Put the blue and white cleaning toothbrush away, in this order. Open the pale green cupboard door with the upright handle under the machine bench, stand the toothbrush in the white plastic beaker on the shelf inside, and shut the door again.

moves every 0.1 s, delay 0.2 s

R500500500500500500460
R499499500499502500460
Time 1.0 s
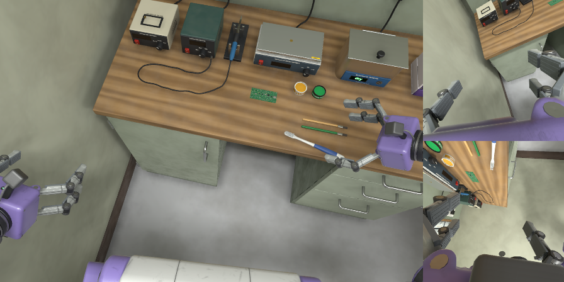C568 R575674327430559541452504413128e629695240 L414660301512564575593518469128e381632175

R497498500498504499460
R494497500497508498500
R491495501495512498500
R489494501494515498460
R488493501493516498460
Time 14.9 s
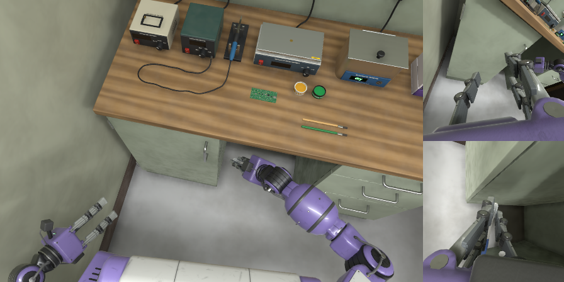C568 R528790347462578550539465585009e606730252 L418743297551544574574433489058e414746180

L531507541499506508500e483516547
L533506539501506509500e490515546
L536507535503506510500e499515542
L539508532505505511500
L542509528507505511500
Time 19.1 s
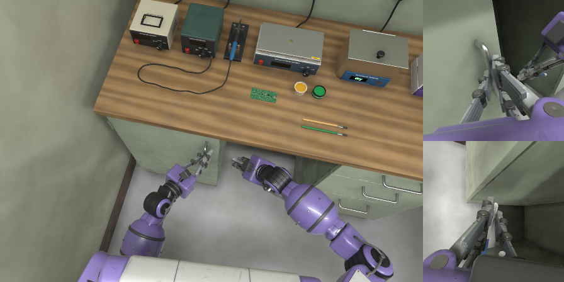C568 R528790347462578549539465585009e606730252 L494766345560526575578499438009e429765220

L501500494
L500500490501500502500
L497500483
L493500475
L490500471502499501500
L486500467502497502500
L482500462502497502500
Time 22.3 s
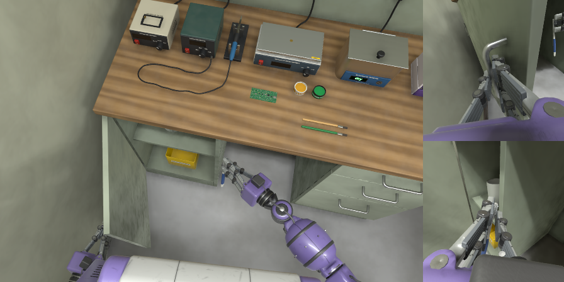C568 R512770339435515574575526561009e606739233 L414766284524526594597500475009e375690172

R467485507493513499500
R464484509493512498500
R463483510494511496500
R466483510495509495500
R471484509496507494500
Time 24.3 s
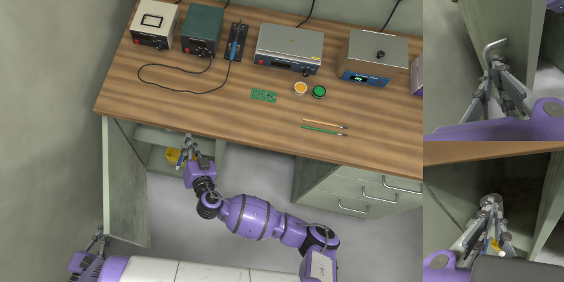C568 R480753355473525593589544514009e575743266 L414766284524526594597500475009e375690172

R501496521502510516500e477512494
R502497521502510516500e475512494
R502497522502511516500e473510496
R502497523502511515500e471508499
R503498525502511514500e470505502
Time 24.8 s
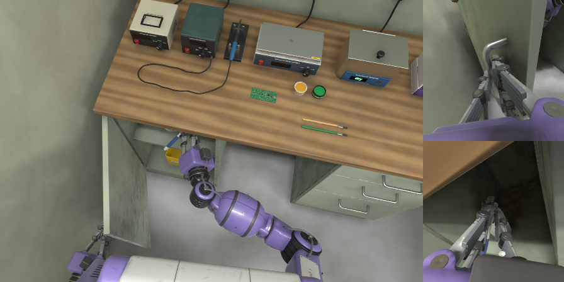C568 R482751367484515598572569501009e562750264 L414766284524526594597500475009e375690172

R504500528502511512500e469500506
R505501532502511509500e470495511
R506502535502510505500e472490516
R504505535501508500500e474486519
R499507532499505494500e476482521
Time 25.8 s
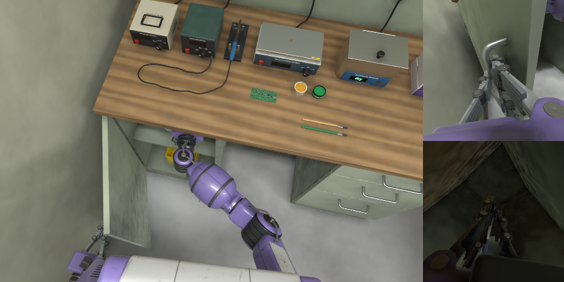C568 R481756398510510599568572486009e533739278 L414766284524526594597500475009e375690172

R481511508495495483500
R483512507495495483500
R485514505495495483500
R485513503496495484500
R487512502496495486500
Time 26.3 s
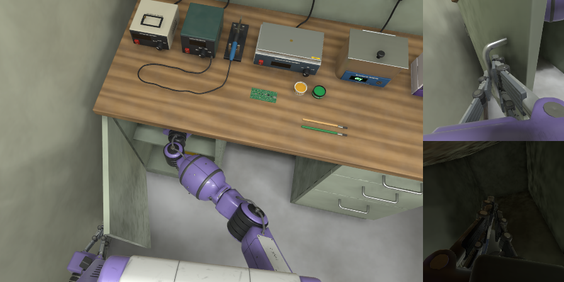C568 R471763403506517598589544487009e522731283 L414766284524526594597500475009e375690172

R490512501496496488500
R492511501496496490500
R493509500497497492500
R496506500498498494500
R498503500
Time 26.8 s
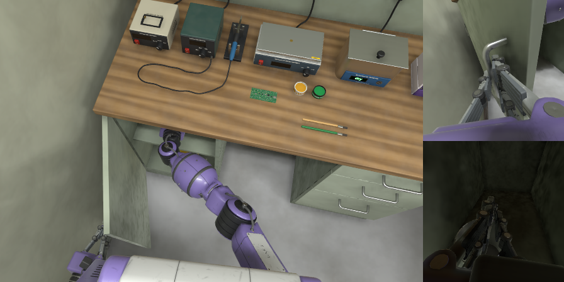C568 R465769404503523597598520492009e515727284 L414766284524526594597500475009e375690172

R500501500499500499500
R500501500
hold
hold
R500501500500500500517
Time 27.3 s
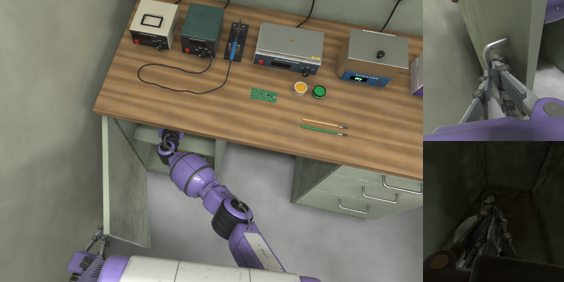C568 R464770404503525597598516493009e514726284 L414766284524526594597500475009e375690172

hold
hold
hold
hold
hold
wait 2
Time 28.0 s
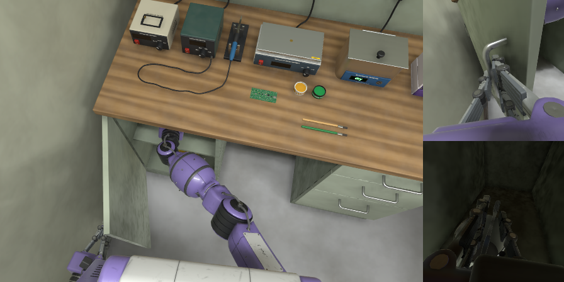C568 R464771404503525597598516493026e514726284 L414766284524526594597500475009e375690172

R500499499
R501498497
R502497494
R501494490e518511499
R500493486
R500493484501500500500
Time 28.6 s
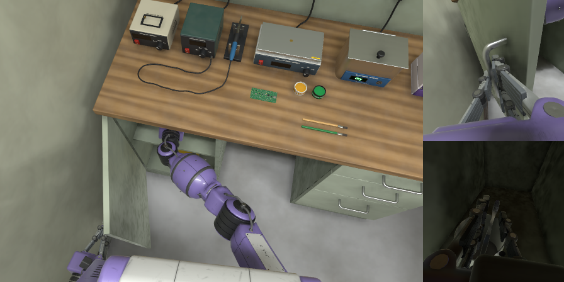C568 R464770402503525597598516493026e519730283 L414766284524526594597500475009e375690172

R499493481
R497494478
R495496474502501500500
R492498471503501500500
R490499469503501500500e504513488
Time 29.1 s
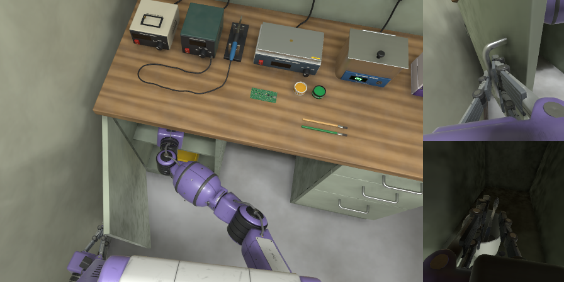C568 R464766391503524597598516493026e527738278 L414766284524526594597500475009e375690172

R489500467503501500500e502512488
R489501466503501500500e499512485
R488501466502501500500e498512484
R490500472502501500500
R493501481
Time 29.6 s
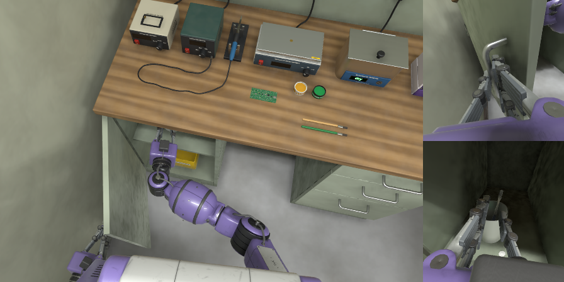C568 R458766373504519598598516493026e528745270 L414766284524526594597500475009e375690172

R496501489501500500500
hold
hold
hold
R503501498
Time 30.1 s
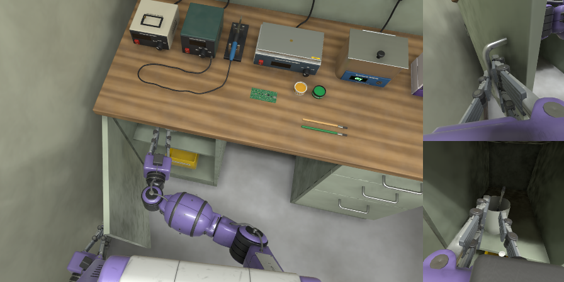C568 R455766365504517598598516493026e527747267 L414766284524526594597500475009e375690172

R508503495
R518506491498500500500
R528509486497500500500
R535511482497500500525 L502500500
R540513479497501501500 L507500501
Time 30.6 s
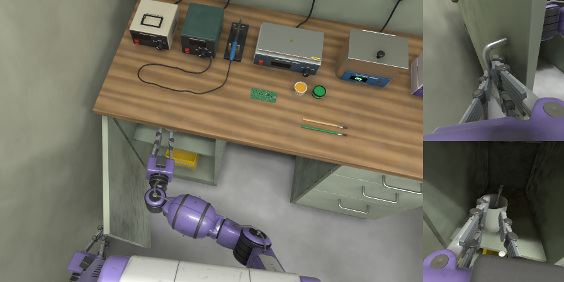C568 R460768362504519598598516492026e535751264 L414766284524526594597500475009e375690172

R543513477497501501500 L516500502500501500500
R544514477497500501500 L525500504500503500500
R544514478496500501500 L532500507500504500500
R544513478496501500500 L539500509500505500500
R544512479496501500500 L543500512500506500500
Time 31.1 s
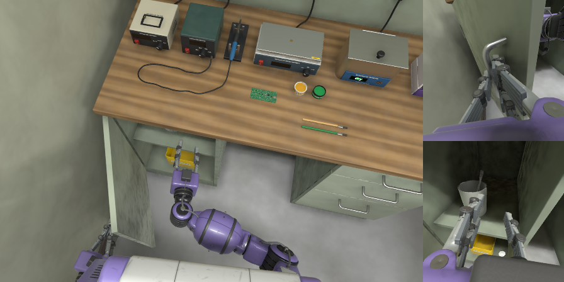C568 R483775349504526597598518491051e558758250 L422766285526526593596500473009e380697168

R545513480496500500500 L545500515500508500500
R546512481496500500500 L545500518501509500500
R546512481496501500500 L544500520501510500500
R544511482496501500500 L543500523501512501500
R540510483496500500500 L541500525501513501500
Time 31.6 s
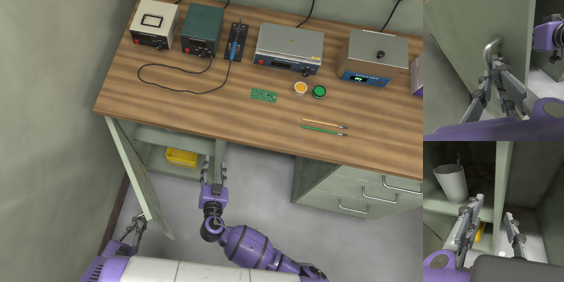C568 R508781337504534594598517490051e580757235 L446766292537526589592499462009e393718167

R532507487497500500500 L539500527501512501500
R522505491 L538500530501512501500
R512503496499501500500 L536500533501511501500
R505502499 L533501534501509502500
L530501536501507502500
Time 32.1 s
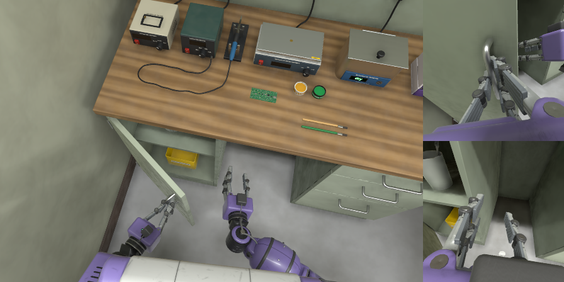C568 R525785330504539592598517489051e592753225 L469766307556525579582499442009e402742183

L527501539
L524501540
L521501541
L517501538
L513501534501498502500
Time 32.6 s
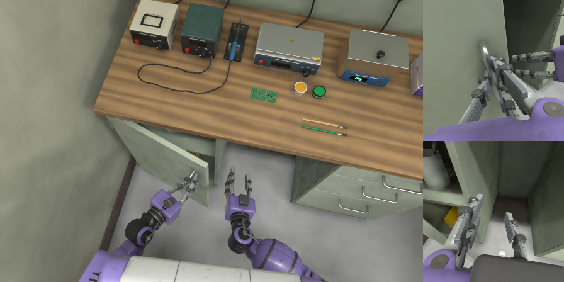C568 R526786329504539592598517488051e592753225 L486765326563525574576499436009e419760205

L509501528
L505501522501498502500
L503501517
L501501513
L499501510
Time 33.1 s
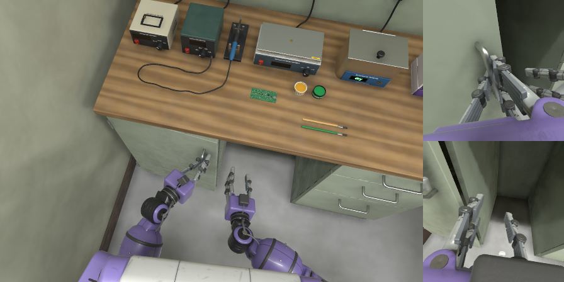C568 R526786330504539592598517488051e592753225 L494765342561525575578499437008e430765217

L498501506
L497501504
hold
L496501500
L496501498500500502500
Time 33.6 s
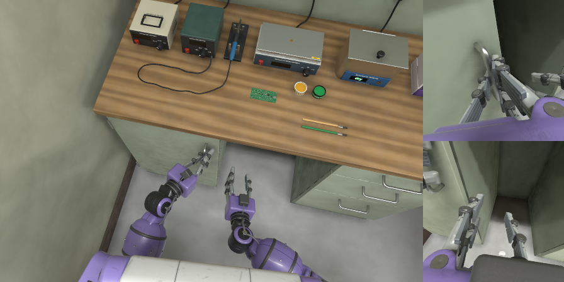C568 R526786330504539592598517488051e592753225 L496765346561525575578499437008e431766221

hold
L500500500500500500500
L500500500
hold
hold
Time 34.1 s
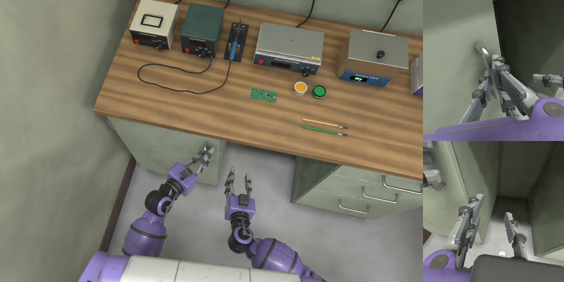C568 R525786330504539592598517488051e592753225 L496765346561524575578498437009e431766221

L500500500
hold
hold
hold
L500500500500500500519
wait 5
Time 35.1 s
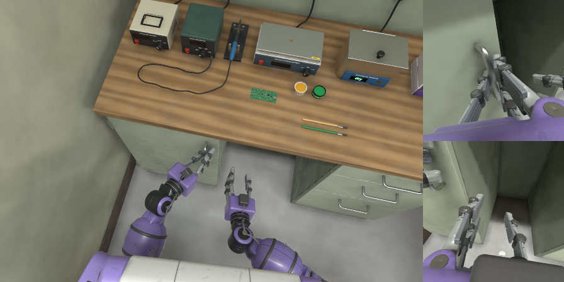C568 R526786330504539592598517488051e592753225 L496765346561524575578498437026e431766221

L499500500500500500529
L495500495500500501500
L490499490500500502500
L486496484
L484493479
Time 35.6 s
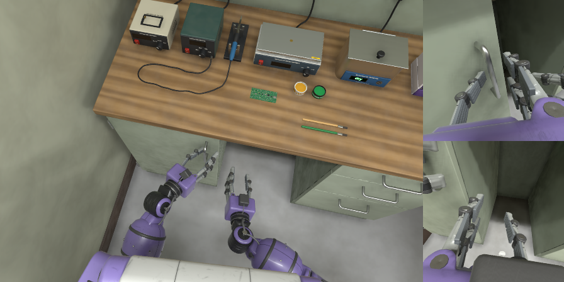C568 R525786330504539592598517488051e592753225 L493765344561525575578500437056e429765219

L482491474
L480489471
L480488470
L482488472
L486491479
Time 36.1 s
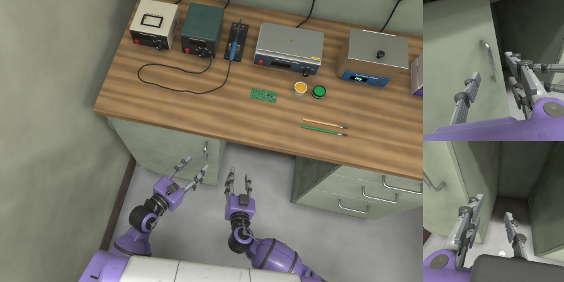C568 R525786330504539592598517488051e592753225 L483760330560526575578500438057e419760204

L491495486
L496498494
hold
hold
hold
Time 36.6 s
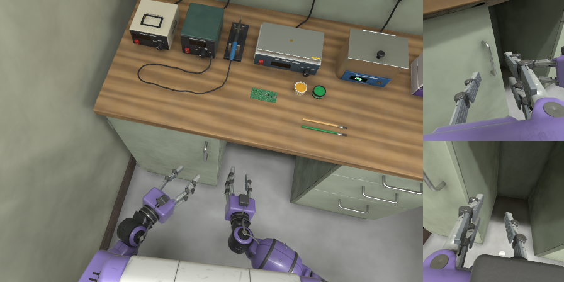C568 R526786330504539592598517488051e592753225 L478757323561525575578500437057e415755197

hold
hold
hold
hold
hold
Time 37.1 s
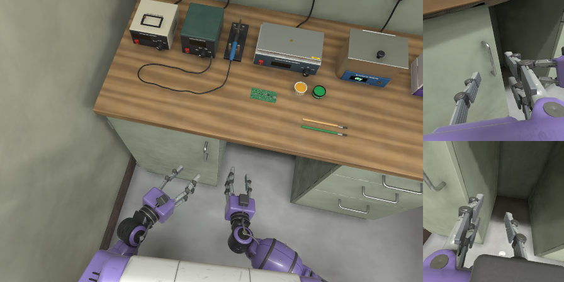C568 R525786330504539592598517488051e592753225 L478757323561525575578500437057e415755197

hold
hold
hold
hold
hold
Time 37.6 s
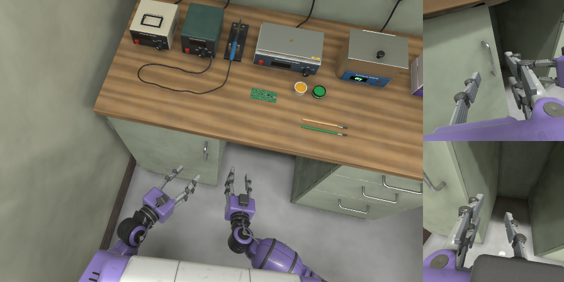C568 R525786330504539592598517488051e592753225 L478757323561525575578500437057e415755197

done
